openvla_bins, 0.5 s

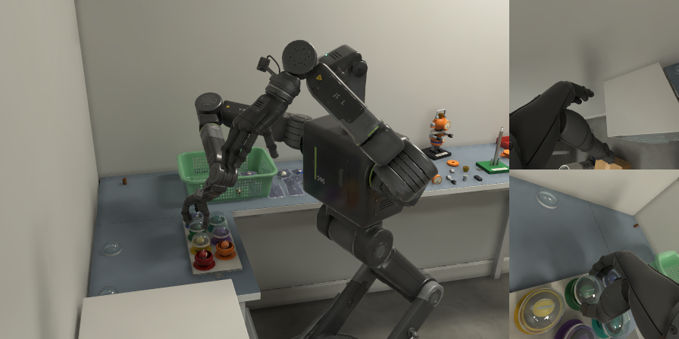R -189 176 1727, 1 91 42, -84 -22 50, 49, tips 15 14 125, 24 78 125, 6 78 125, -10 43 56, -22 41 51. L -8 -21 1081, 0 91 42, 84 -23 49, 96, tips 15 12 123, 21 -106 124, 4 -106 125, -13 -107 122, -28 -104 102. Base. Camera 952, 0 -91 -42

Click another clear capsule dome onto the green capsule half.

128 134 131 128 128 128 91 128 128 128 128 128 128 128 128 128 128 128 128 128 128 128 128 128 128 128 128 128 255 128 128 128 128 128 128 128 128 128 128 128 128 128 128 128 128 128 128
